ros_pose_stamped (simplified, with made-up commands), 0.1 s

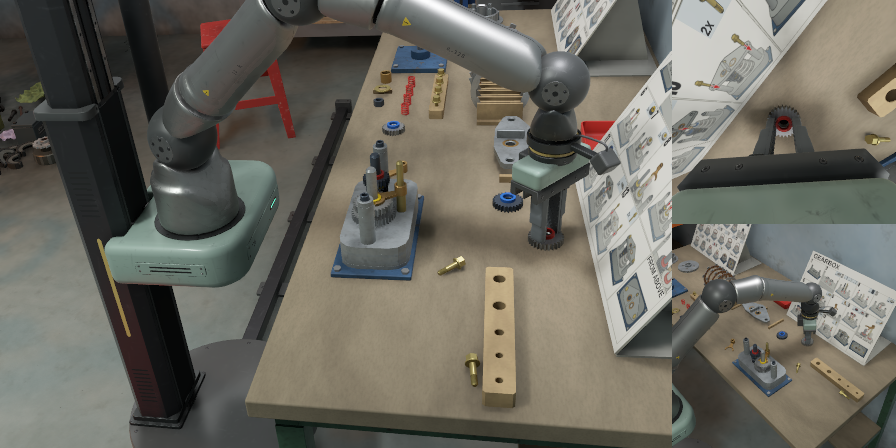R 635 -148 22, 0 0 -100, -67 -75 0, 23. Camera 550 -1071 638, -20 81 -55, 98 18 -9
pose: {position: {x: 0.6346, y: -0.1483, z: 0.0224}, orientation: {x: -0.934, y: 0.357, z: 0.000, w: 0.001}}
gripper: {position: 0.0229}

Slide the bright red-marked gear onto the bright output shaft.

pose: {position: {x: 0.6342, y: -0.1486, z: 0.0265}, orientation: {x: -0.934, y: 0.357, z: 0.000, w: 0.001}}
gripper: {position: 0.0000}
